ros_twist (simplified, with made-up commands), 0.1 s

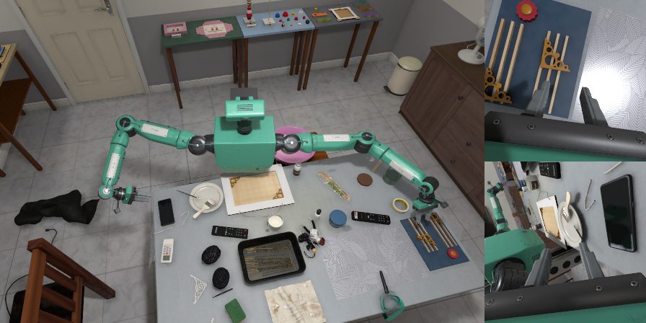R 320 -516 182, -11 88 -47, 5 -47 -88, 42. L 445 922 131, 44 12 -89, 27 -96 1, 46. Base. Camera 1127 -10 1545, -61 0 -80, 1 100 -1

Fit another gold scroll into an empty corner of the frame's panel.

right_twist: {linear: {x: 0.000, y: 0.000, z: 0.000}, angular: {x: 0.00, y: 0.00, z: 0.00}}
right_gripper: {position: 0.042}
left_twist: {linear: {x: 0.000, y: 0.000, z: 0.000}, angular: {x: 0.00, y: 0.00, z: 0.00}}
left_gripper: {position: 0.046}
cmd_vel: {linear: {x: 0.082, y: 0.140}, angular: {z: 0.06}}
